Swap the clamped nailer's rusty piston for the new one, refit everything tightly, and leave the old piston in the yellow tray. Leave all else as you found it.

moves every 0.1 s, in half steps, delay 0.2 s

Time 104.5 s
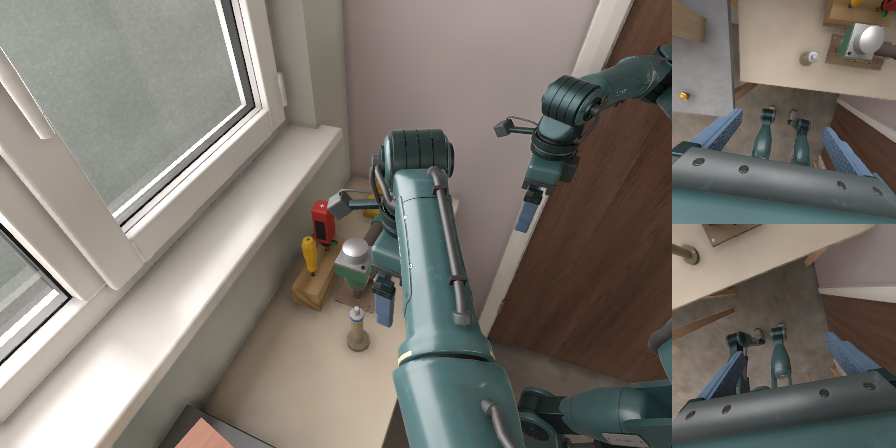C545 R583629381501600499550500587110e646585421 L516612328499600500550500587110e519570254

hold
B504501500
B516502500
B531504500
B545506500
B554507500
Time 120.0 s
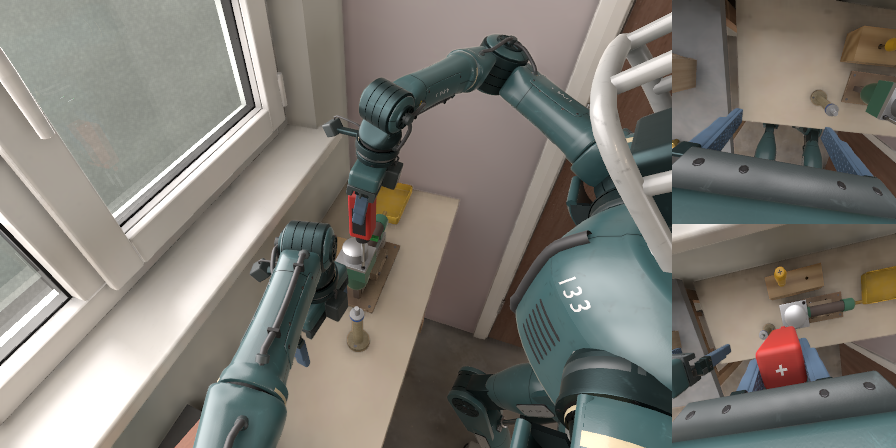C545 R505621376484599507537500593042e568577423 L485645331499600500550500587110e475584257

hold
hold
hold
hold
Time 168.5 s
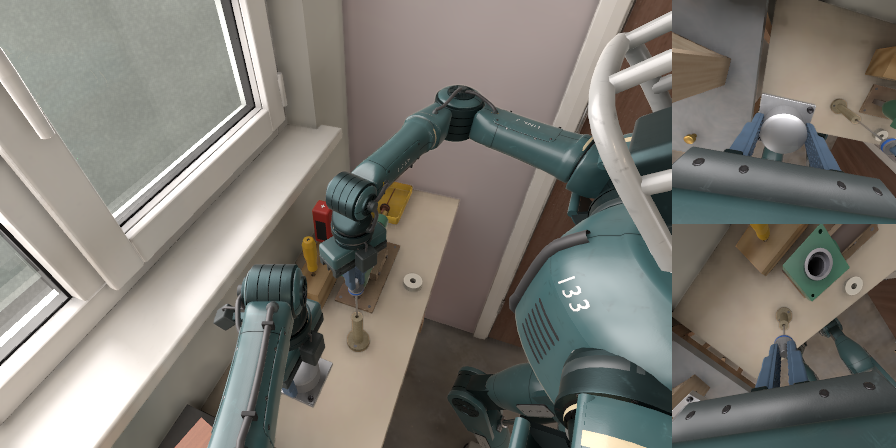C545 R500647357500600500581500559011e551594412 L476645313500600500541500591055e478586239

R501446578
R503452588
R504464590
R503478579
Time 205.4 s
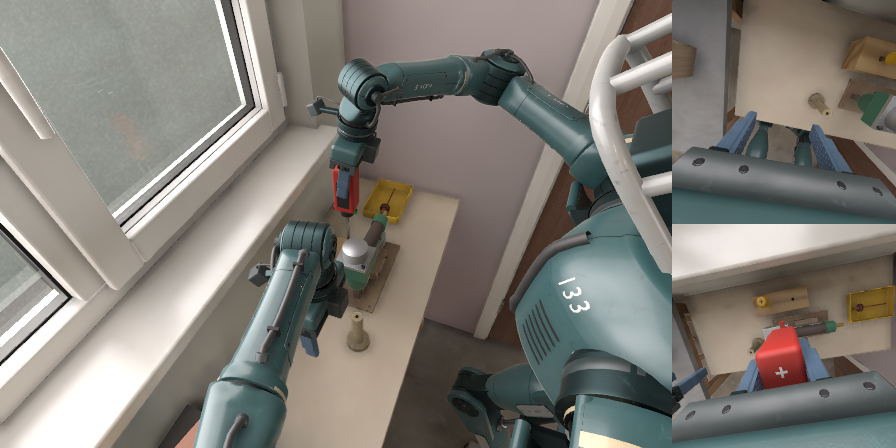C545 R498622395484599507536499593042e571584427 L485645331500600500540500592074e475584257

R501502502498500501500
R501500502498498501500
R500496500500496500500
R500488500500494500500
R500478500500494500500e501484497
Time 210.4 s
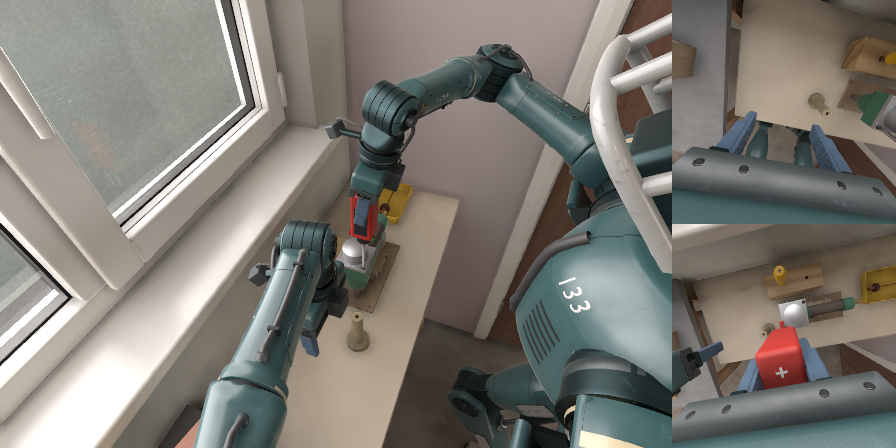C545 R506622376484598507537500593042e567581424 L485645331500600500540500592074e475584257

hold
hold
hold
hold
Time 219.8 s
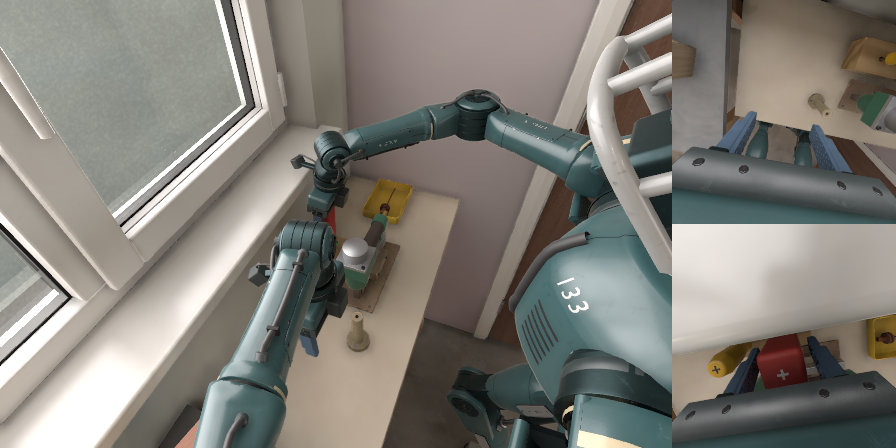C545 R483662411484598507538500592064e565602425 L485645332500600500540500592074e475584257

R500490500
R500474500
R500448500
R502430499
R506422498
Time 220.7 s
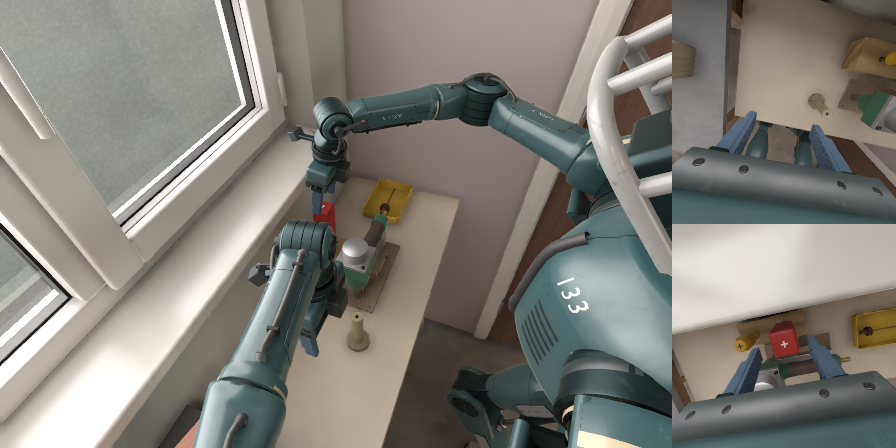C545 R485643410484598507538500592064e566594425 L485645332500600500540500592074e475584257

R526480489
R511490495
hold
hold
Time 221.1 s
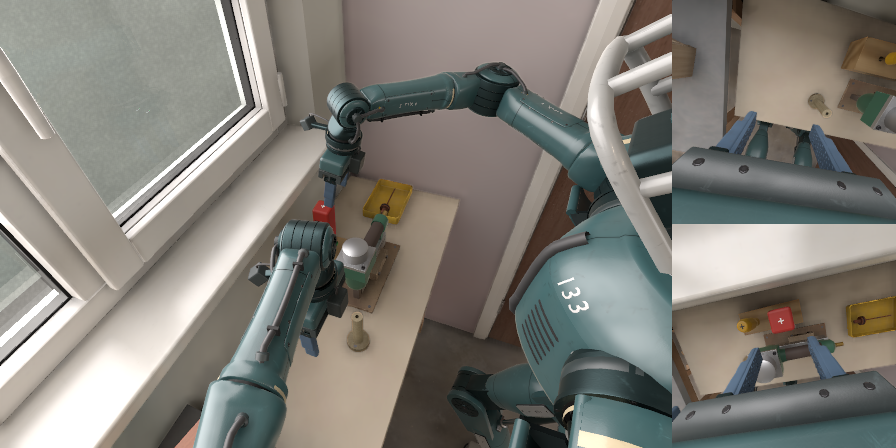C545 R492636407484598507538500592064e571591428 L485645332500600500540500592074e475584257

hold
hold
hold
R500502500
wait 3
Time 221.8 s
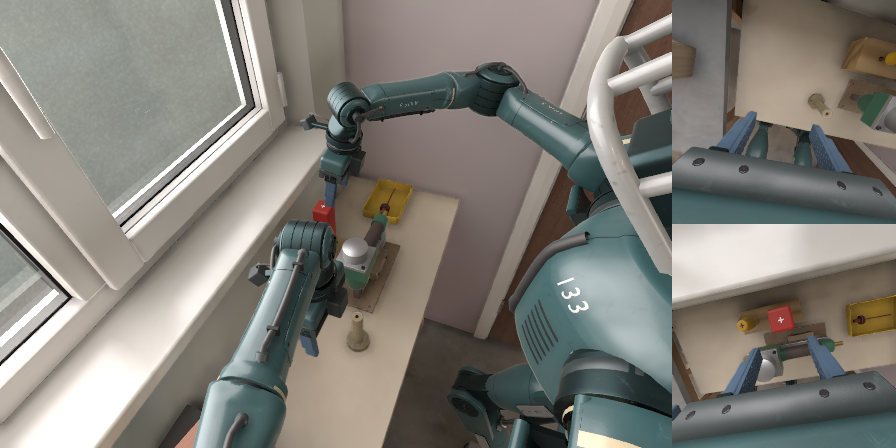C545 R492636407484598507538500592064e571591428 L485645332500600500540500592074e475584257

hold
hold
hold
hold
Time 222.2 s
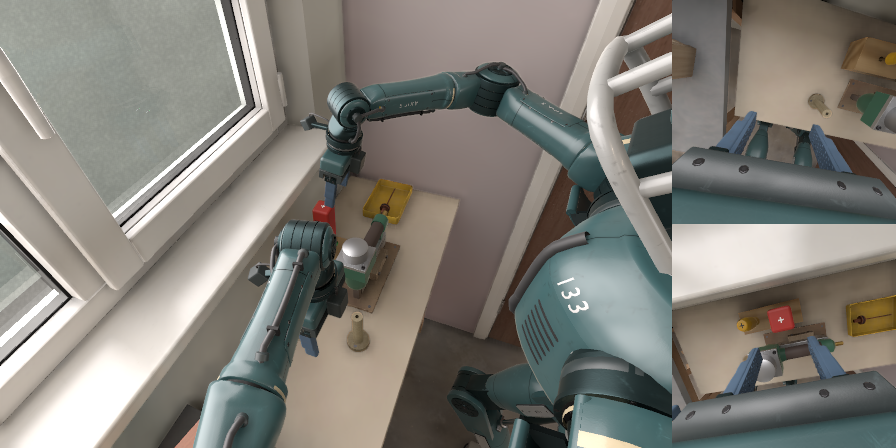C545 R492636407484598507538500592064e571591428 L485645332500600500540500592074e475584257

hold
hold
hold
hold
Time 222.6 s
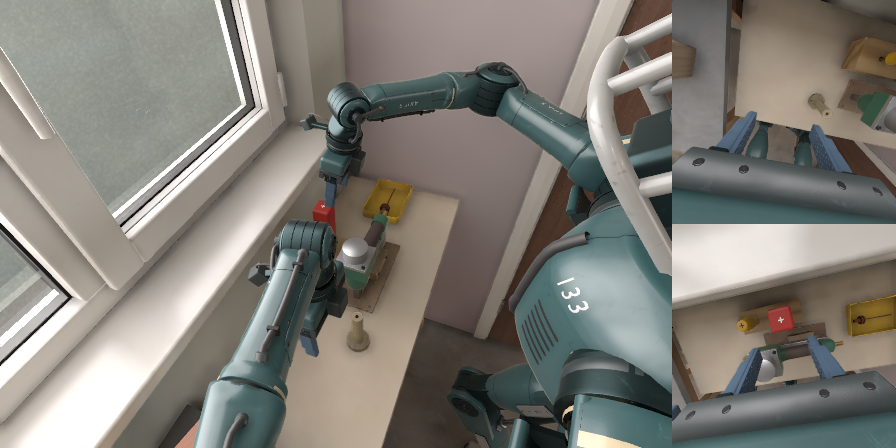C545 R492636407484598507538500592064e571591428 L485645332500600500540500592074e475584257

done
